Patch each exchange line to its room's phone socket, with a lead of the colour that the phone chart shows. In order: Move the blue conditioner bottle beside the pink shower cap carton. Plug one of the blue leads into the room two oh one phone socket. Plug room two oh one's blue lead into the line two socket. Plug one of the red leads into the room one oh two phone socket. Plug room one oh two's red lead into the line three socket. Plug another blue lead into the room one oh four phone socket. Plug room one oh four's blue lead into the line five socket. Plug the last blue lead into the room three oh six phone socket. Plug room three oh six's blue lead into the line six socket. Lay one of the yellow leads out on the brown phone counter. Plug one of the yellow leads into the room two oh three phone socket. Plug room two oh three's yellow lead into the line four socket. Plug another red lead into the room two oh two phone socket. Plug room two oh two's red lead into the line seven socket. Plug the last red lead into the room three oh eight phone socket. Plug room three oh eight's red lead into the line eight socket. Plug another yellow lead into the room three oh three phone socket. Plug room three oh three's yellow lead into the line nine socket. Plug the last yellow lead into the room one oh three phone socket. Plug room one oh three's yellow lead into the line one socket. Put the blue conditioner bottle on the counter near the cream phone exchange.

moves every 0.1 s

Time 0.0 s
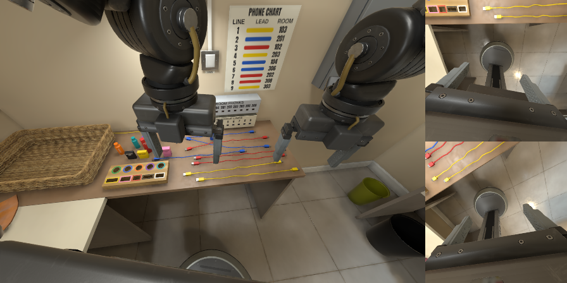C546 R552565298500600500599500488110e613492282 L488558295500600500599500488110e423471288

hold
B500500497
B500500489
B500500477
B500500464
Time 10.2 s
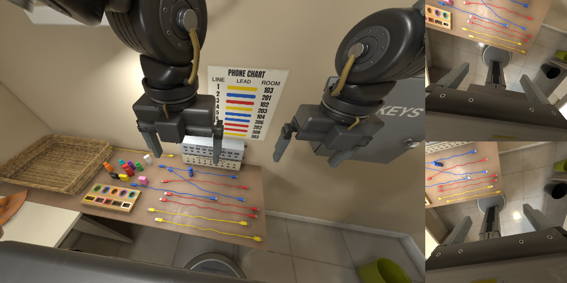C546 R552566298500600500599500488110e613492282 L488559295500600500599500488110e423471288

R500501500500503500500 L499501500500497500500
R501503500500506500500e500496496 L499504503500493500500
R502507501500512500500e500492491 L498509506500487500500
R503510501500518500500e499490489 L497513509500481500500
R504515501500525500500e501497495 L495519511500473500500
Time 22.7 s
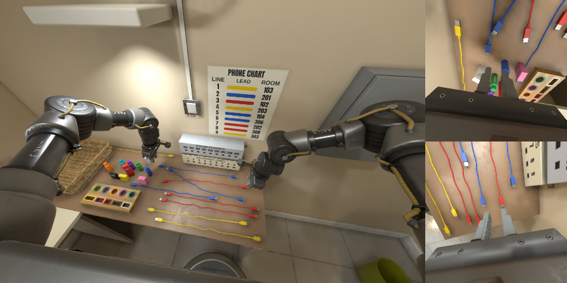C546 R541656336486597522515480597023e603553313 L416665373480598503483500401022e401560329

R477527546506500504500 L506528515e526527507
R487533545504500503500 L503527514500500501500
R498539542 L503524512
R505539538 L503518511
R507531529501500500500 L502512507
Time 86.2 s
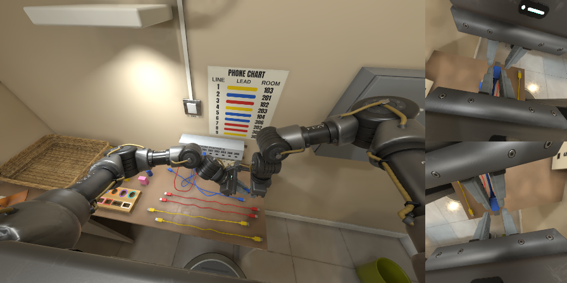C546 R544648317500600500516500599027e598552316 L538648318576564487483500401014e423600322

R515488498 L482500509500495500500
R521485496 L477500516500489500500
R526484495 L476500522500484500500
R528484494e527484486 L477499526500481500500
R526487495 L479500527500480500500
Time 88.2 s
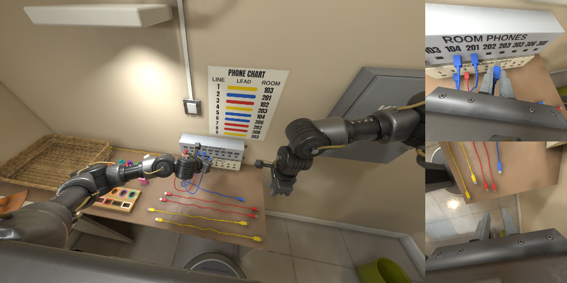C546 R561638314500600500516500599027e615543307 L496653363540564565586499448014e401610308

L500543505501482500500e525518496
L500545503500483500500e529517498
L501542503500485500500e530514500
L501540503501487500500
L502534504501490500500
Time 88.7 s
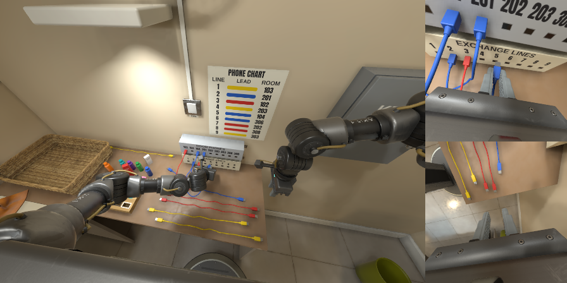C546 R561638314500600500516500599027e615543307 L496676366518564575597499477014e414618307

L501526503500494500500
L501517502500496500500
hold
hold
hold
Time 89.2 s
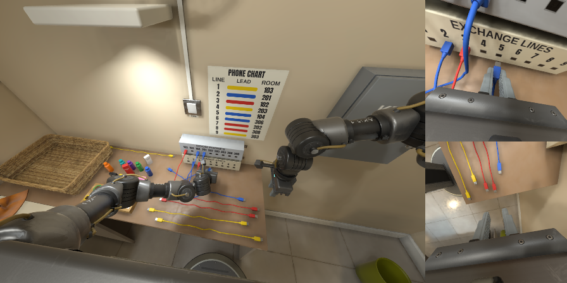C546 R561638314500600500516500599027e615543307 L496683367512564576599500484014e420621305

hold
L500500504
L501501509499501500500
L502501512
L502500513
L502500512
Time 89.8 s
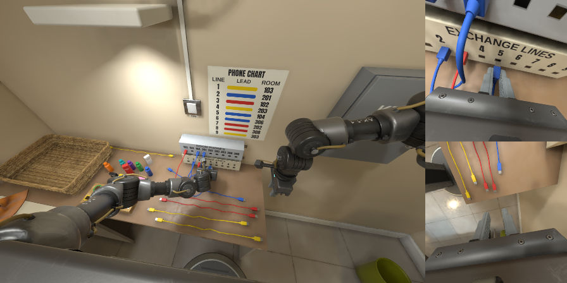C546 R561638314500600500516500599027e615543307 L497684371513564575599499483014e421621305

L502500513
L502500512
L502500515
L503501516
L503501517501500500500
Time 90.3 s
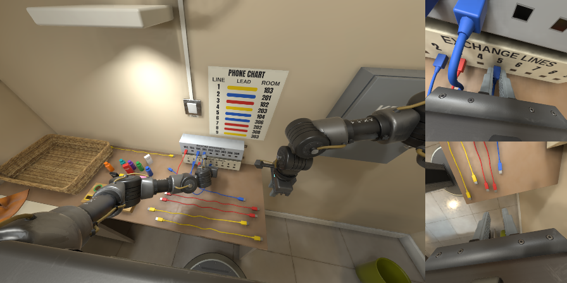C546 R561638314500600501516499599027e615543308 L497684376513565575599500483014e423621307

L502500514
hold
L501500510e502496505
L500500506
L500500501
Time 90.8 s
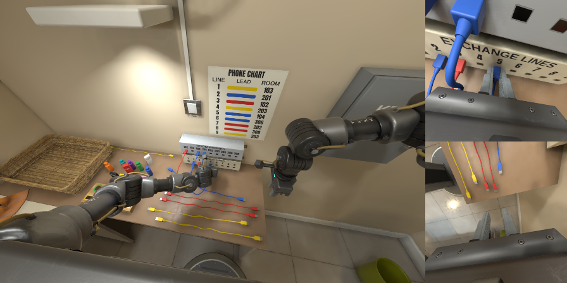C546 R561638314500600500516500599027e615543308 L497684376513565575599500483014e423621307

L500500498
L500500497
hold
hold
L499500498500500500510
hold
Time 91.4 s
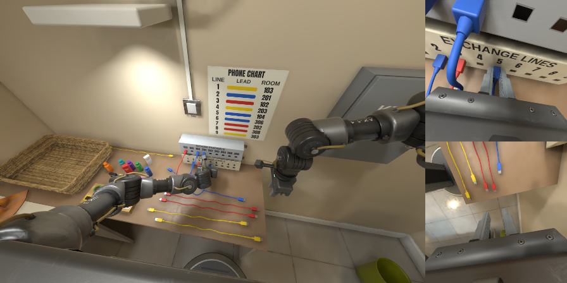C546 R561638314500600500516500599027e615543307 L497684375513564576599500483014e422621306

L500500497
hold
L500499498
L499494494
L498488488500502501500
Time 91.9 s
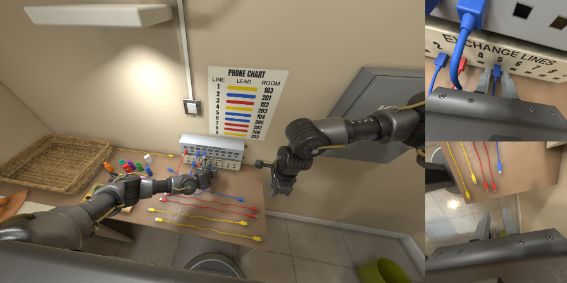C546 R561638314500600500516500599027e615543307 L497683373513564576599500483024e422621306

L498479483499508501500
L498473482498513502500
L500471484497518502500e469489500
R499500500500500500496 L502474488497520502500e473489501
R500501501 L502476491496521502500e477488502
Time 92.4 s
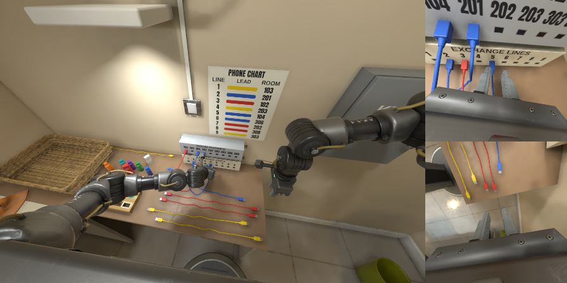C546 R561638314500600500516500599027e615543307 L497671366527567569592502462024e409616306

R499502502500501500500 L503476491496521502500e481486505
R498503502 L502475490496521502500
R496504502 L501476489496521503500
R495506503 L500476489496521503500
R494508504500501500500 L501477489496521503500
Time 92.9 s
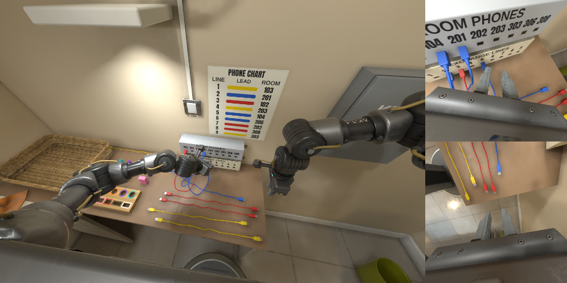C546 R559640315500600500517500599023e613544308 L498659360546572551573502432024e401608310

R492510505 L497479490496521504500
R491511506500502500500 L494481491496521505500
R490512507500502500500 L486487493496519508500
R489513507500502500500 L480492495497518510500
R488514508500502500500 L473498497499517512500
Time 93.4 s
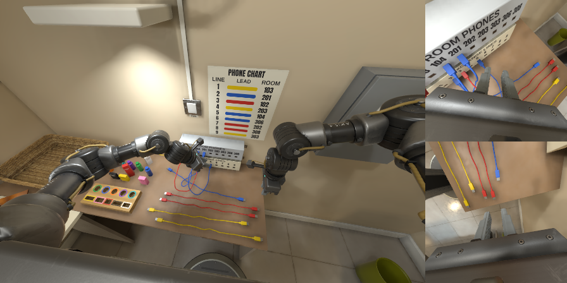C546 R555646318500600500520500598023e608549311 L493651356551580530546504411024e398595316

R488514508500502500500 L469502498499516514500e493475509
R489514507500502500500 L467504499500515515500
R490515507 L466504500500516515500
R491516506500502500500 L466505499500516515500
R492517506 L465504500500515515500
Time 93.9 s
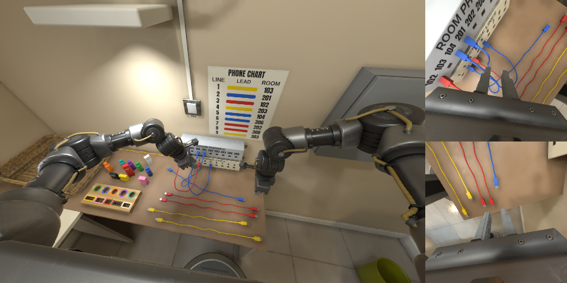C546 R549653322500600500523500597023e602556314 L477653356537591518518512402024e395585320

R492517505 L465505499500515515500
R493518505501501500500e491511503 L465505500500515515500e499480507
R493518504 L466504500500515515500e500472509
R495518504500501500500 L466503501500515515500e501468510
R496518503 L466503500500515515500e503470509
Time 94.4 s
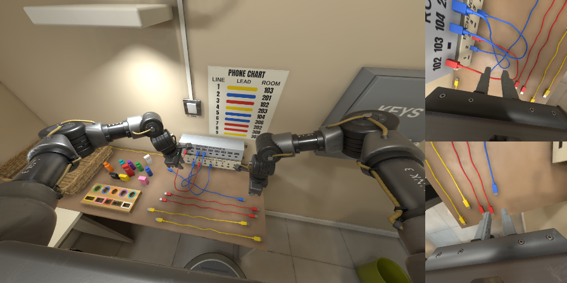C546 R546662324501600500525500597023e597562316 L459655356517598511489513402024e394574323

R497519502500501500500 L466503501500515515500e503475507
R498520501 L465503501501515515500e503475506
R499520501 L465503501501515515500e503478505
R499518500 L465504502500515514500e507480506
R500516500 L467507505500515514500e507486505
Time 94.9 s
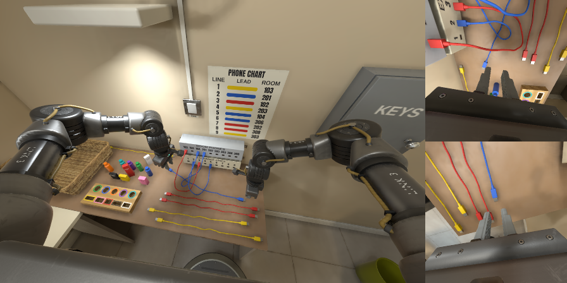C546 R545672325501600500525500597023e594569315 L442657356495599510461507408024e396562326

R500514500 L472519514500513513500e513500506
R500513500 L479533524500511511500e522514508
R500510500 L490542531500507507500e527528507
R500508500 L499544533
R500505501 L504535526
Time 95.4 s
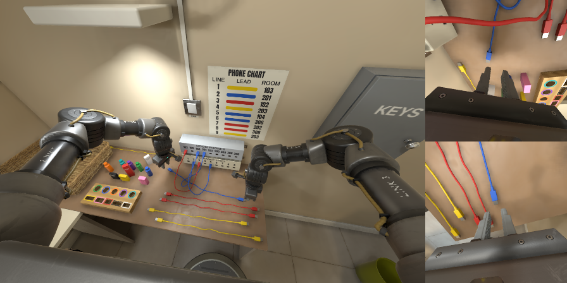C546 R545677325501600500525500597023e593573315 L433670366481598512446500416024e406570329

L504524518
R500501499 L503511509
hold
hold
hold
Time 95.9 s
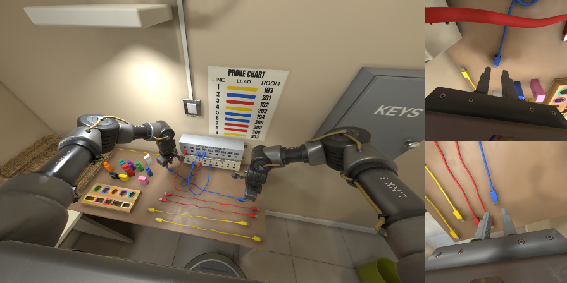C546 R545679325501600500525500597023e593574315 L434678373481597512446500416024e411575330

hold
R500506500 L500506499
R500512500500500501500 L500513499
R500521500 L500522499
R500526501 L500526501
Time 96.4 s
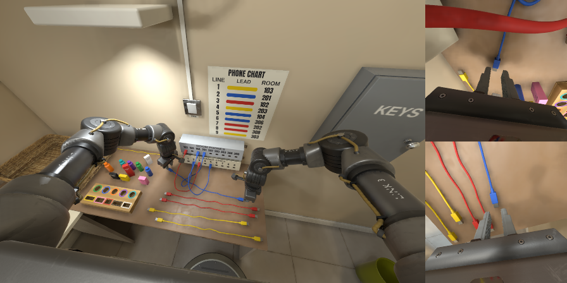C546 R545683325500600500525500597023e593577314 L434683373481598512446500416024e413578330

R500525501 L500526500
R500519501 L500519500
R500512500501500500500 L500513499
R500508499 L501508499
R500504499 L500504500
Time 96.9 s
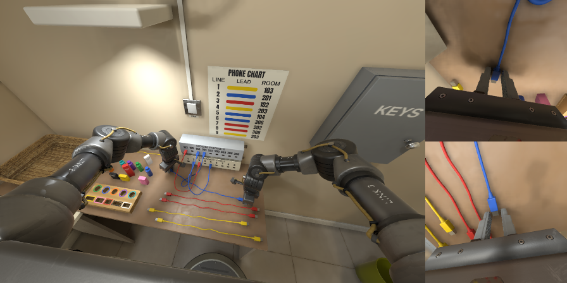C546 R545692325500600500525500597023e591584312 L434692372481598512446500416024e417585328

hold
R500500500
R500500500500500500478 L500500500501500500476
hold
hold
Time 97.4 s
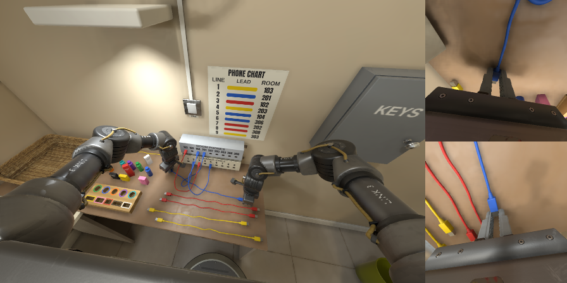C546 R545693325500600500525500597011e591584312 L434692372481597513446501416014e416585328

hold
hold
hold
R499493497 L499493496
R498484492 L498484490
R497470484e509480504 L497469481
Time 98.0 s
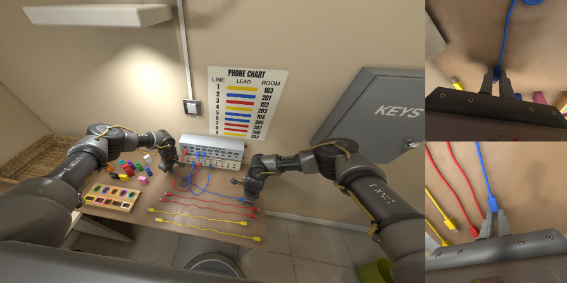C546 R544689323500600500525500597011e591583312 L433688370481597513446501416014e413582328

R496459476e510474505 L495459471499501500500
R493453471e507471506 L494459461499503500500
R491454471499499500500e501473506 L494466452499505500500
R495460476499498500500e500474505 L494474445500507500500
R501469485499498500500e503477503 L495481443499508500500
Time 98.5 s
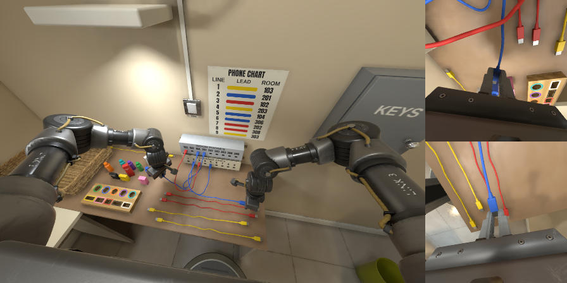C546 R541669312499600501524500597011e594569315 L431672351482597515441501419014e396571325

R507479493 L503484444499511501500e486491495
R509486499500499500500 L514484449499514501500e502491503
R510490502500499500500 L533483466499517501500e526485516
R510493502500498500500 L548485484499519500500e544485522
R509493503 L559487500499520500500e556485524
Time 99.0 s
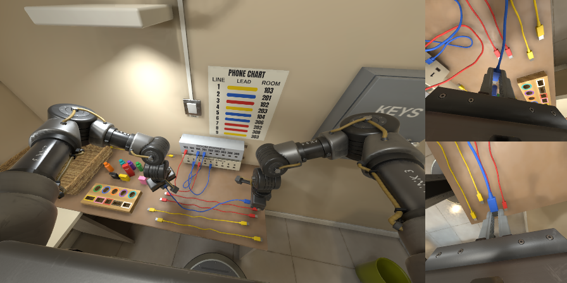C546 R545661310500600500522500598011e599563315 L442664332486597518423501437014e401565328

R509493503 L560489508500519500500e559484520
R508492503500499500500 L562489511500519500500e559483517
R509492502 L561489511500519500500
R509492502500499500500 L561489510500519500500
R509492502 L560488511500519500500
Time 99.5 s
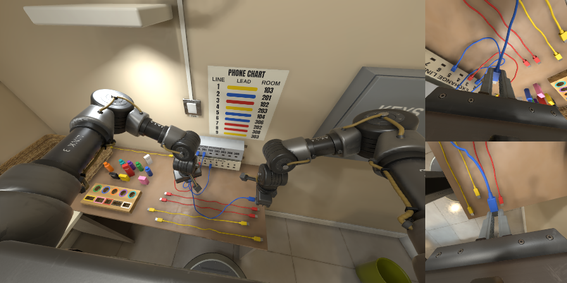C546 R550657312500600500520500598011e603559313 L472658336492597521406500465014e428558336

R508492502499499500500 L559489511500519500500
R508492503500499500500 L561489511500519499500
R508492503500499500500 L560489511500518499500e544492497
R509492502500499500500 L561488512500519499500e545489495
R509492502500499500500 L558492516501518500500
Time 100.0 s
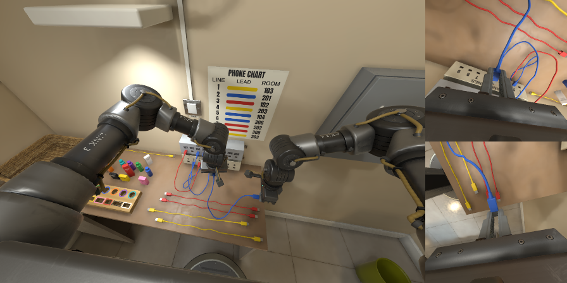C546 R554653313500600500518500598011e608555312 L505652343500598522400500500014e451554335

R509493502 L554497522501516500500
R508492503500499500500e505495498 L544504534500512499500e531510492
R508493503e507493497 L532512541500508499500
R507494502500499500500 L517514537501504499500
R505495502 L507511527
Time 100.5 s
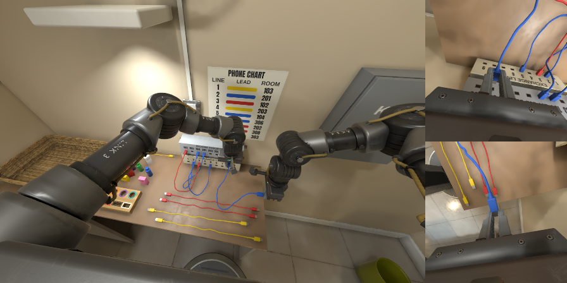C546 R558650314500600500517500599011e611553309 L522657359504597522401500516014e467559331

R503497500 L501506513
L499502505
L499500500500500500500
hold
L499500500
L499501503
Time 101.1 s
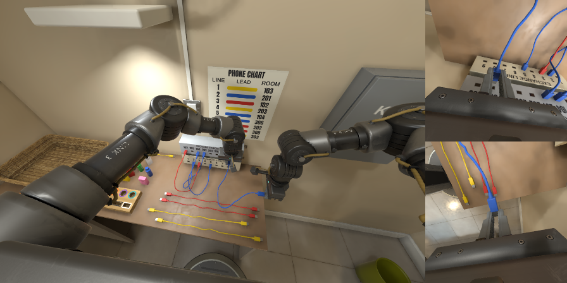C546 R559650314500600500517500599011e612552309 L522658361504597523401500517014e468560331

L500501507
L501501510499500500500
L501501512
L502501513
L502500512
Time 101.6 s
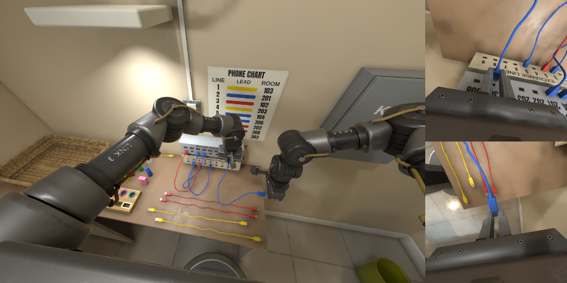C546 R559650314500600500517500599011e612552309 L522658366504598522401500516014e470562330

L502500512
L502500514
L501500514
L502500515
L501500513
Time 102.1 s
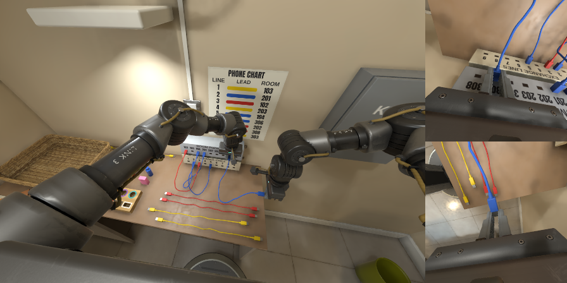C546 R559649315500600500517500599011e613552310 L524658371504598520401500517014e474563329

hold
L501501511
L500501507
L500501503
L499500499
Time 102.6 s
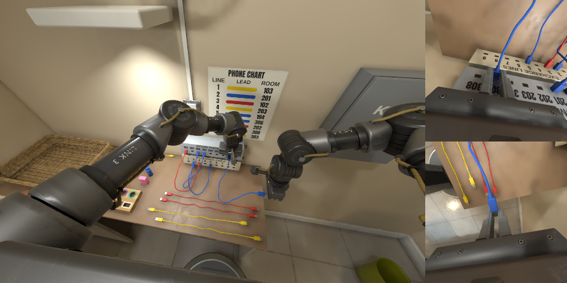C546 R559650314500600500517500599011e612552310 L523658370504598520401500517014e473563329

L499500498
L499500498
L499500498
hold
hold
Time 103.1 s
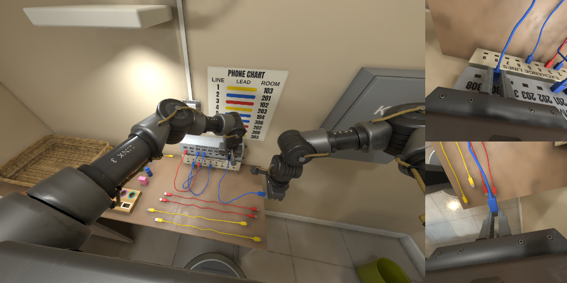C546 R559650314500600500517500599011e612552309 L523658369504598522401500517014e472562329

L499500498500500500511
hold
hold
hold
L500499499
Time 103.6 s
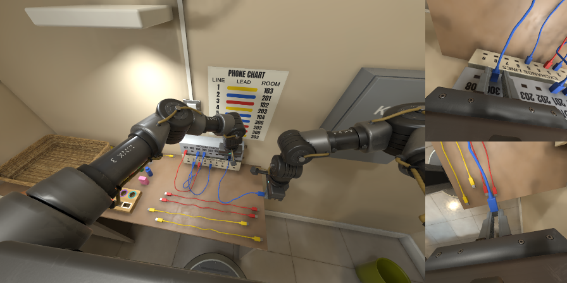C546 R559650314500600500517500599011e612552309 L523658369504598522401500517025e472562329

L500493497
L499484493500499500500
L497472483498497499500
L496464474495494497500
L497464468492490495500
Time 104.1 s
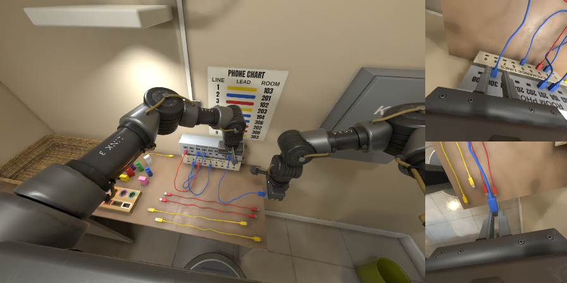C546 R559650314500600500517500599011e612552309 L522649363505598519401502513025e466555332

L499470467490486493500
L503482472489485493500
L508491477489484493500
L511498480488484493500
L511498481489485492500
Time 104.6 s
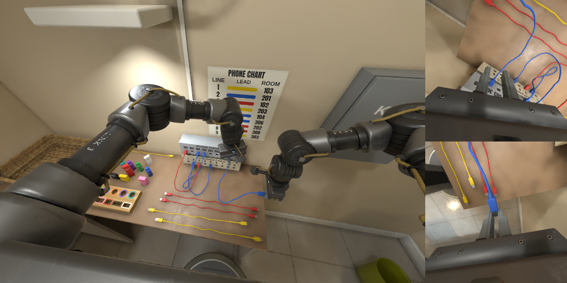C546 R559650314500600500517500599011e612552309 L525640349515599503403515483025e458554334

L510498480489485492500
L510497480489485492500
L510497481488484492500
L511497481489484492500
L511497482489485492500
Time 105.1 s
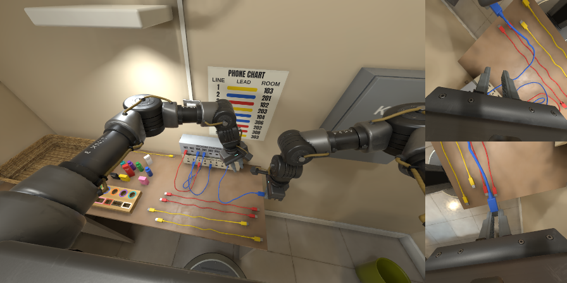C546 R559650314500600500517500599011e612552309 L531639339529595491414522455025e452561335

L511496482489485492500
L510497482489485493500
L511496482489485493500
L511496482489485492500
L511496482489485492500
